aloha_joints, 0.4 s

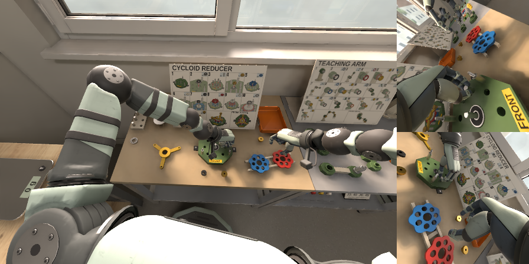R joints 146 38 2 122 -3 -5 -71, 453 -226 121, 0 1 -100, 71 71 1, 26, tips 13 12 105, 12 66 105, 5 36 62, -9 34 56. L joints 105 17 49 108 14 17 -66, 463 -38 44, 6 -7 -100, -53 84 -9, 4, tips 12 -31 104, 20 -49 105, 5 -46 105, -8 -37 46. Torso joints 645. Base. Head 12 56. Camera 124 14 636, 54 12 -83, 21 -98 0
[1.840, 0.292, 0.854, 1.878, 0.240, 0.293, -1.145, 0.05, 0.012, -0.031, 0.104, 0.020, -0.049, 0.105, 0.005, -0.046, 0.105, -0.008, -0.037, 0.046, 2.554, 0.664, 0.027, 2.132, -0.058, -0.079, -1.232, 0.33, 0.013, 0.012, 0.105, 0.012, 0.066, 0.105, 0.005, 0.036, 0.062, -0.009, 0.034, 0.056, 0.645, 0.000, 0.000, 0.000, 0.213, 0.981]

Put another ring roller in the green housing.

[1.840, 0.291, 0.854, 1.877, 0.240, 0.292, -1.145, 0.04, 0.012, -0.030, 0.104, 0.020, -0.049, 0.104, 0.005, -0.047, 0.105, -0.008, -0.037, 0.046, 2.554, 0.664, 0.027, 2.132, -0.058, -0.080, -1.232, 0.33, 0.013, 0.011, 0.105, 0.012, 0.066, 0.105, 0.005, 0.036, 0.062, -0.009, 0.034, 0.056, 0.645, 0.000, 0.000, 0.000, 0.212, 0.981]
